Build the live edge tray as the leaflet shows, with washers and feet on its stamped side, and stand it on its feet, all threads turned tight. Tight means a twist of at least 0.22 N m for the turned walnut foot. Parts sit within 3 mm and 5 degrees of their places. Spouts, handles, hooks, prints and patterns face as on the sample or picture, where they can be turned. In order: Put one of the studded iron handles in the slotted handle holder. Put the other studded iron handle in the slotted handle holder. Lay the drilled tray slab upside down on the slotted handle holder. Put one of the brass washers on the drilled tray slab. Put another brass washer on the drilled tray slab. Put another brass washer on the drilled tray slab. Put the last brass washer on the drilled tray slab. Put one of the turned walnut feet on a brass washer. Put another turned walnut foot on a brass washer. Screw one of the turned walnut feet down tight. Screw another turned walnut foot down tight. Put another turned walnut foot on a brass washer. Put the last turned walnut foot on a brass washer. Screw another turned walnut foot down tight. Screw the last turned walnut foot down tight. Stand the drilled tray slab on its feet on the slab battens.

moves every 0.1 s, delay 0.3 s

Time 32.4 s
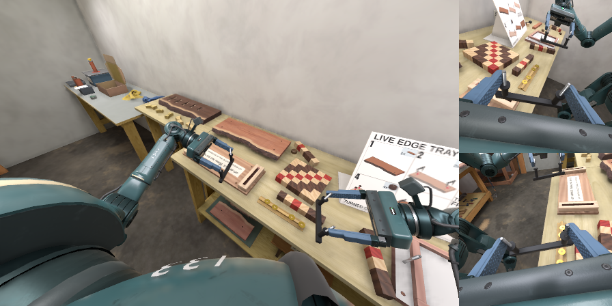C542 R566595299418544536539497592100e596608216 L499595348588528462461497408100e426599301

B513537478
B512537478
B511536479
B511535480
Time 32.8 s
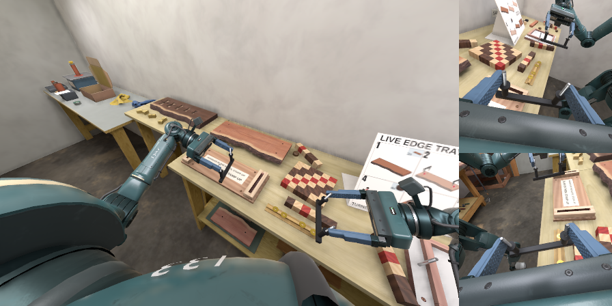C542 R566595299418544536539497592100e596608216 L499595348588528462461497408100e426599301

B511533481
B511532481
B511532481
B510531482
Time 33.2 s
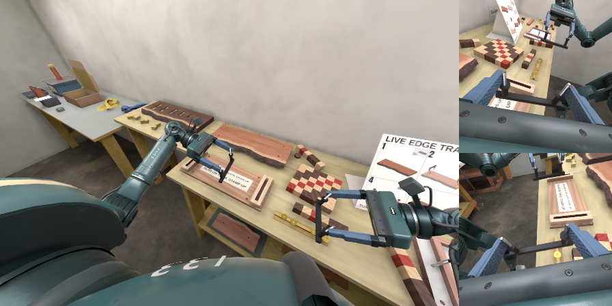C542 R566595299418544536539497592100e596608216 L499595348588528462461497408100e426599301

B509529483
B509528484
B509526485
B508525485
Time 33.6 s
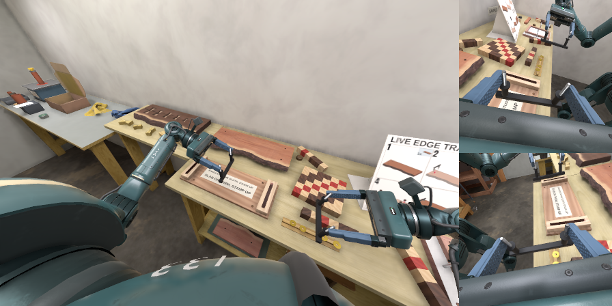C542 R566595299418544536539497592100e596608216 L499595348588528462461497408100e426599300

B507524486
B507522487
B507520489
B506518490
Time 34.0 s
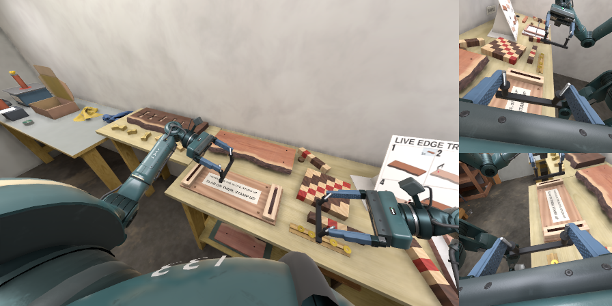C542 R566595299418544536539497592100e596608216 L499595348588528462461497408100e426599300

B505516490
B505515491
B504513492
B503511494
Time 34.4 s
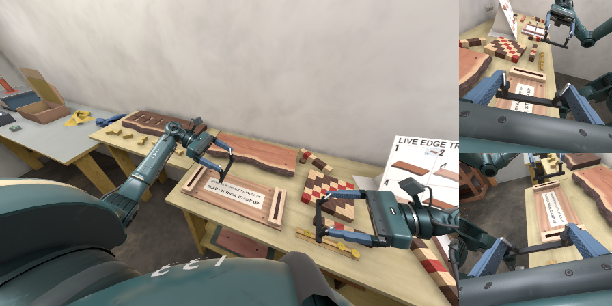C542 R566595299418544536539497592100e596608216 L499595348588528462461497408100e426599300

B503509495
B503507496
B502505497
B501504498
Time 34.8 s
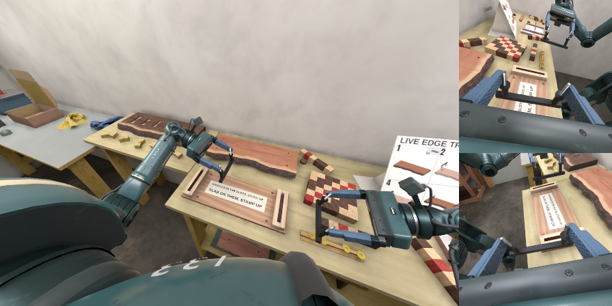C542 R566595299418544536539497592100e596608216 L499595348588528462461497408100e426599300

hold
hold
hold
R498502503 L496501501
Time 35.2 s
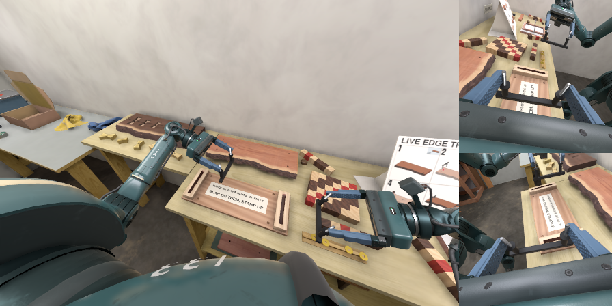C542 R566595299418544536539497592100e596608216 L499595348588528462461497408100e426599300

R496504508 L490503503
R493507515 L482505506
R490510520500499500500 L476507507
R487514525 L470510509
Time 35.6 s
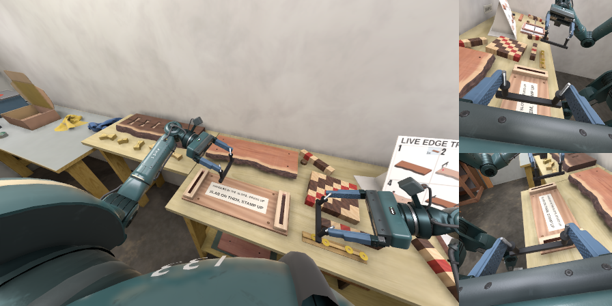C542 R566595300418544536539497592100e595608216 L499595348588528462461497408100e426599301

R486517528 L465512511
R486521528500500500500 L464514512e483487504
R488524526 L464516511e481483506
R490522521500500499500 L465518510e485484506
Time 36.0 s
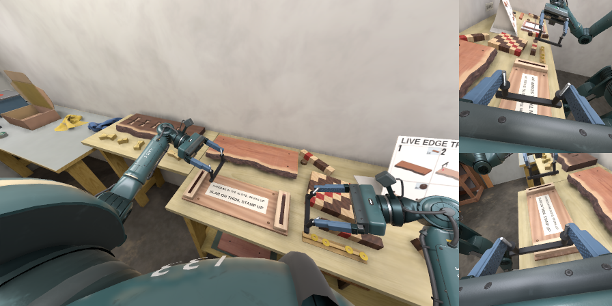C542 R562600308417544535538498593100e593609223 L489598351588528462461497408100e422597301

R492519515 L467519509e492488507
R495515509500499500500 L473519508e496490508
R498511505 L480518506e498490508
L487514504
